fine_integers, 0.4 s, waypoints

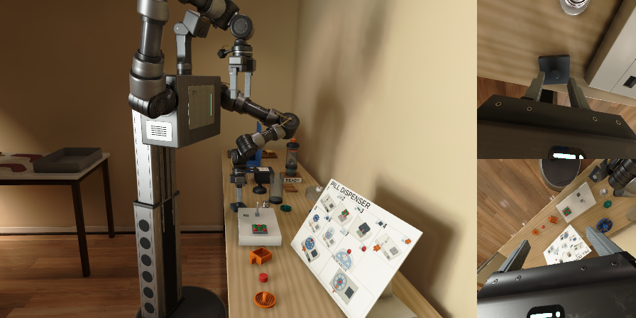R 361 -139 571, 0 0 -100, 0 100 0, 110. L 241 161 64, 0 0 -100, 45 -89 0, 45. Base. Camera 756 -1108 630, -37 89 -26, 92 39 2
36082,-13872,57094,4,-31406,-10,11000,24063,16082,6398,-30552,-7264,-40,4530,0,0,0

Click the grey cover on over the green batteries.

36086,-13895,57092,16,-31407,-10,11000,23889,16297,3334,-30535,-7257,-38,3530,10,0,0
